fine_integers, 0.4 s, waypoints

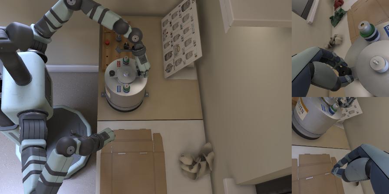R 360 -264 1048, 0 0 -100, 83 56 0, 0, tips 13 37 104, 14 46 105, 5 37 57, -8 35 50. L 553 50 1020, -1 1 -100, -39 92 1, 18, tips 15 -24 104, 20 -55 105, 4 -55 105, -8 -34 52. Base. Camera 372 -599 2264, 14 38 -91, 99 -14 9
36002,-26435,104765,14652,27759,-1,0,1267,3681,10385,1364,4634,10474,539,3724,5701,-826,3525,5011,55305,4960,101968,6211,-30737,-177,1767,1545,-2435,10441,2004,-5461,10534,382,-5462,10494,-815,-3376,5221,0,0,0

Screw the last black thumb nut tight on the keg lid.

36025,-26480,104743,14654,27759,-10,44,1259,3918,10303,1382,4365,10381,537,3724,5711,-823,3526,4965,55332,4919,102127,-2563,-31210,-87,294,1545,-5735,8841,1676,-3521,9836,408,-3808,9736,-817,-3397,4962,11,1,-4
